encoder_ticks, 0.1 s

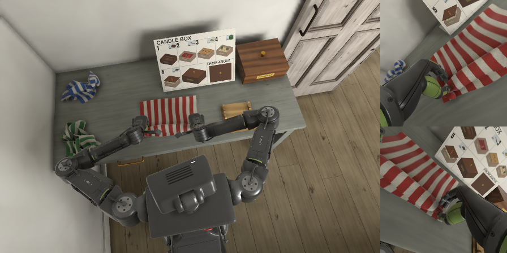R joints 82 36 -104 126 -146 83 -81, 430 -88 848, 5 0 -100, 100 0 5, 19, tips 14 30 125, 24 64 126, 6 64 126, -10 41 64, -22 39 60. L joints 72 52 -90 122 36 -69 73, 468 161 848, 4 -1 -100, -99 11 -4, 20, tips 15 -30 125, 24 -64 126, 6 -64 126, -10 -40 66, -22 -40 58. Torso joints 381. Base. Camera -38 -5 2052, 36 -5 -93, -18 -98 -2
2985,2456,869,3479,385,2996,1122,19,14,30,125,24,64,126,6,64,126,-10,41,64,-22,39,60,2867,2639,1030,3433,2453,1259,2884,20,15,-30,125,24,-64,126,6,-64,126,-10,-40,66,-22,-40,58,381,0,0,2048

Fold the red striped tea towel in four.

2990,2457,872,3482,393,2998,1119,28,15,25,125,24,69,126,6,69,126,-10,41,65,-21,39,59,2877,2640,1026,3436,2460,1258,2885,29,15,-24,125,24,-69,126,6,-69,126,-10,-41,66,-22,-40,58,380,0,0,2048
